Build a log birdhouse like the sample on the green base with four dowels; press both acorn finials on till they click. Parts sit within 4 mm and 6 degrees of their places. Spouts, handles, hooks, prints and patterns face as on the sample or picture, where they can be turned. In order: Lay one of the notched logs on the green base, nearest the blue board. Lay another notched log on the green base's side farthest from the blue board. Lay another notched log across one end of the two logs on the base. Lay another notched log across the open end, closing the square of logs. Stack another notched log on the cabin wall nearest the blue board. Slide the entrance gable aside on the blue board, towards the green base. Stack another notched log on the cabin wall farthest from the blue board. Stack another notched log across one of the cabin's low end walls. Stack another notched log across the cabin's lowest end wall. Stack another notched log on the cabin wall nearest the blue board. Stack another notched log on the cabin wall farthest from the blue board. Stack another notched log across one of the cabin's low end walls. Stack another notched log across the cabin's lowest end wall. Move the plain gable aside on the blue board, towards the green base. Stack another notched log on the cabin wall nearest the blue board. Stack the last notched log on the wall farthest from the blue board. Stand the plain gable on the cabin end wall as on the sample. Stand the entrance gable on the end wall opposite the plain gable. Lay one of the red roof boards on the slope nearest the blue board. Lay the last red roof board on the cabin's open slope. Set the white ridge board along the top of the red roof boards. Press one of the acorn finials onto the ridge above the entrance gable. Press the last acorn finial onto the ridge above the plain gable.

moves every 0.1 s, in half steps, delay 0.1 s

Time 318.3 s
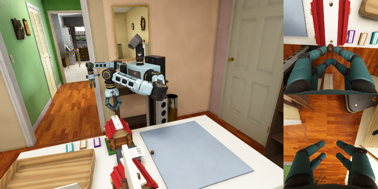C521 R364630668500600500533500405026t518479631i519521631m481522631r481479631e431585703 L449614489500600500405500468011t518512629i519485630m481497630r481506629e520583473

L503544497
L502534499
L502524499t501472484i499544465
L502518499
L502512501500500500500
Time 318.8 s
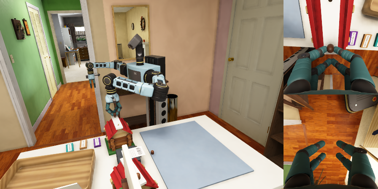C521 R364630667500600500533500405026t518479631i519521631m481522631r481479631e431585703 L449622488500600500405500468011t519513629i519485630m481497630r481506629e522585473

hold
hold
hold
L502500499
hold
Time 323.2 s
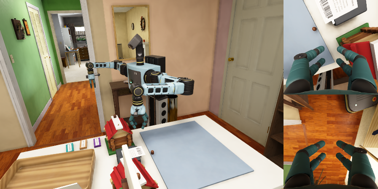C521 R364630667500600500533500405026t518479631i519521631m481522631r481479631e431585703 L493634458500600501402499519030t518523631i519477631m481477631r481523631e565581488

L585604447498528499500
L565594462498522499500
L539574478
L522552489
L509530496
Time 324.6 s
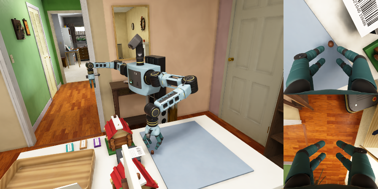C521 R364630667500600500533500405026t518479631i519521631m481522631r481479631e431585703 L508656448500600500406500535030t518523631i519477631m481477631r481523631e569581491

L499500502
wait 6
L504510499
L507520498
L507530498
L504534499
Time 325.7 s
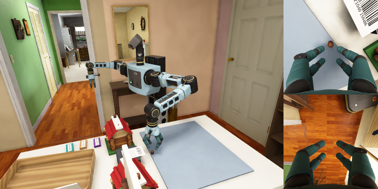C521 R364630667500600500533500405026t518479631i519521631m481522631r481479631e431585703 L508658448500600500406500535030t518523631i519477631m481477631r481523631e568581490

L502532501
L501528502
L501518502
hold
hold
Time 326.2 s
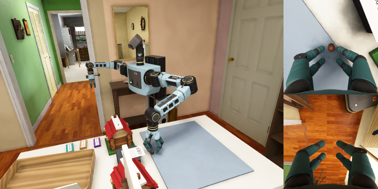C521 R364630667500600500533500405026t518479631i519521631m481522631r481479631e431585703 L508663448500600500406500535030t518523631i519477631m481477631r481523631e567582489

hold
hold
Lt500495500i500505500m500505500r500495500
hold
Lt500495500i500505500m500505500
Lt500495500i500505500m500505500r500495500
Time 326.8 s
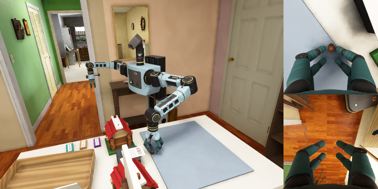C521 R364630667500600500533500405026t518479631i519521631m481522631r481479631e431585703 L508663448500600500406500535021t518518631i519481631m481482631r481519631e567582489

Lt500495500i500505500m500505500r500495500
Lt500495500i500505500m500505500r500495500
Lt501500500i500500499m500505500r500495500
Lm500505500r500495500
Li500500499m500505500r500495500
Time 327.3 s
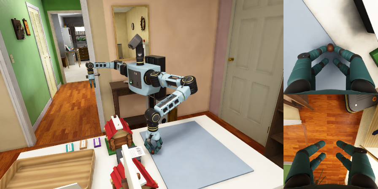C521 R364630667500600500533500405026t518479631i519521631m481522631r481479631e431585703 L508663448500600500406500535017t519516631i519483631m481488631r481512631e567582489

Lm500505500r500495500
Li500499500m500505500r500495500
Lm500505500r500495500
Lt500493498i500510497m500509496r500491496
Lt500480491i500529486m500526483r500474483
Lt499470482i500542471m500539466r500461467
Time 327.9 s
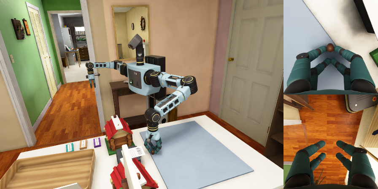C521 R364630667500600500533500405026t518479631i519521631m481522631r481479631e431585703 L508663448500600500406500535014t519514631i519484630m481494631r481506631e567582489

Lt499469480i500544467m500541462r500460463
hold
Lt501471482i500544466
Lt501472482
hold
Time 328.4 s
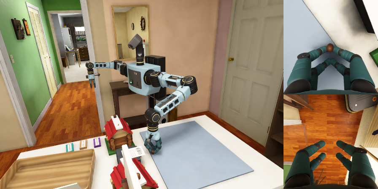C521 R364630667500600500533500405026t518479631i519521631m481522631r481479631e431585703 L508663448500600500406500535011t518511629i519485630m481496630r481505630e567582489

hold
hold
L500492500
L500478500
L500448500
L498412501
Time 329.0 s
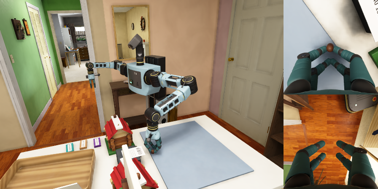C521 R364630667500600500533500405026t518479631i519521631m481522631r481479631e431585703 L508660448500600500406500535011t519511629i519485630m481496630r481505630e568581490

L481388509
L453376520
L423376530
L401380537
L389386542
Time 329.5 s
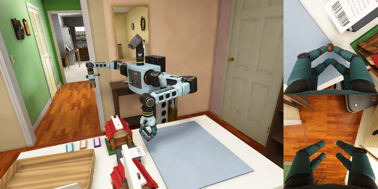C521 R364630667500600500533500405026t518479631i519521631m481522631r481479631e431585703 L498637452500600500407500535011t519511629i519485630m481496630r481505630e566581488

L382392544
L377400547
Re499500502 L374410548e385504445
L381424546
L395438541
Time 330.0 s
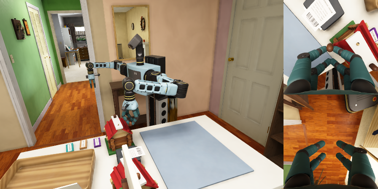C521 R364630667500600501533500405026t518479631i519521631m481522631r481479631e431585703 L471617461500600500407500535011t519511629i519485630m481496630r481505630e546583477

L418454533
L442468523
L465482515t500472483i500544465
hold
hold
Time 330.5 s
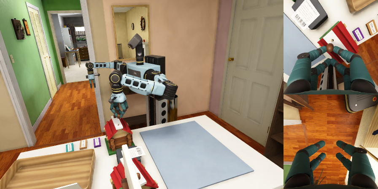C521 R364630667500600500533500405026t518479631i519521631m481522631r481479631e431585703 L462612465500600500406500535011t519511629i519485630m481496630r481505630e533583473

hold
hold
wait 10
L502514499
L501530496
L499544496
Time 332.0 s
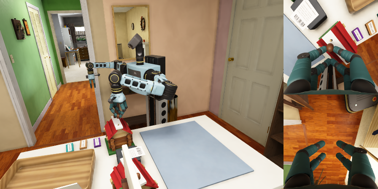C521 R364630667500600500533500405026t518479631i519521631m481522631r481479631e431585703 L461613465500600500407500536011t519511629i519485630m481496630r481505630e533583473

L499550496t500473484i499544464
L499544498
L501534498
L502526499
L502520501
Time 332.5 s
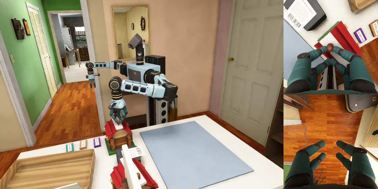C521 R364630667500600500533500405026t518479631i519521631m481522631r481479631e431585703 L461622464500600500407500536011t519512629i519485630m481496630r481505630e534585474

hold
L502506501
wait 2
L502506501
L502512501
L502518501
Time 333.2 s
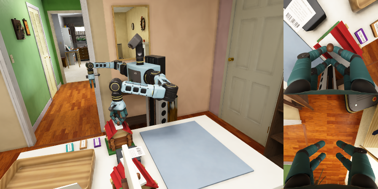C521 R364630668500600500533500405026t518479631i519521631m481522631r481479631e431585703 L461623464500600500406500535011t519512629i519485630m481496630r481505630e535586474

L502522499
L502522499
L502518499
L502508499t500471482i500543468
L502498499
